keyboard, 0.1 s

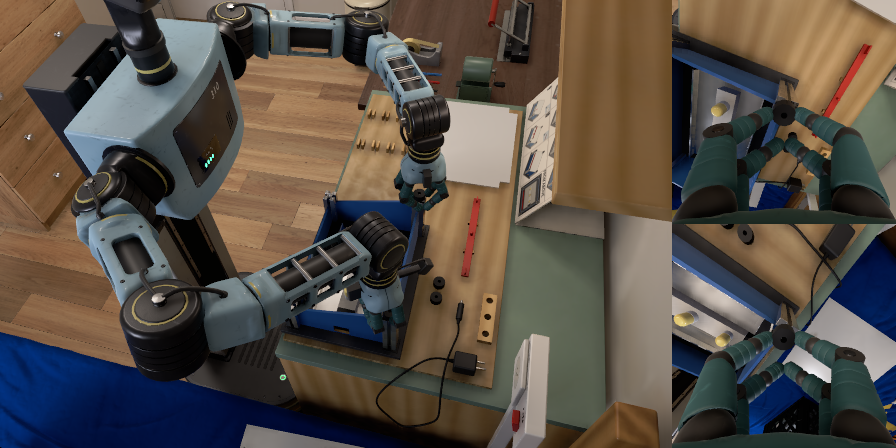R 5 831 429, 0 100 0, 32 0 -95, 18, tips 19 -17 131, 19 17 130, -19 7 127, -19 -7 127. L 102 831 686, 0 100 0, 100 0 7, 19, tips 19 17 131, 19 -18 131, -19 -7 128, -19 9 128. Base. Camera 1793, -7 79 61, 100 9 0

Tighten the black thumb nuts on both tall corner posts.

R> d1 w4 e11 x15 thumb 0 -1 0 index 0 2 1 middle 0 1 1 ring 0 -1 1 L> a4 w1 e12 x15 thumb 0 1 1 index 0 -1 1 middle 0 -2 1 ring 0 2 1
